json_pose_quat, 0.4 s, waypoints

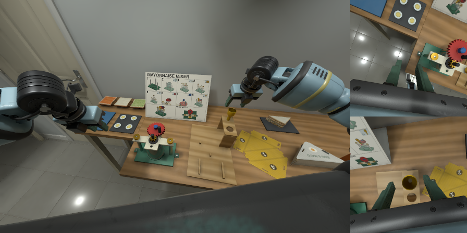R 507 -367 226, 33 -7 -94, -17 -98 1, 65. L 418 227 249, 33 -4 -94, -12 -99 0, 32. Base. Head -8 44. Camera 98 -12 583, 71 -10 -69, -14 -99 0
{"right": {"position": [0.507, -0.367, 0.226], "rotation": [0.020, 0.982, -0.086, 0.170], "gripper": 0.065}, "left": {"position": [0.418, 0.227, 0.249], "rotation": [0.010, 0.984, -0.060, 0.170], "gripper": 0.032}, "base": [0.000, 0.000, 0.000], "head": [-0.141, 0.768]}

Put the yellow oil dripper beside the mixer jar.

{"right": {"position": [0.506, -0.365, 0.174], "rotation": [0.016, 0.982, -0.082, 0.170]}, "left": {"position": [0.418, 0.228, 0.249]}, "head": [-0.140, 0.767]}
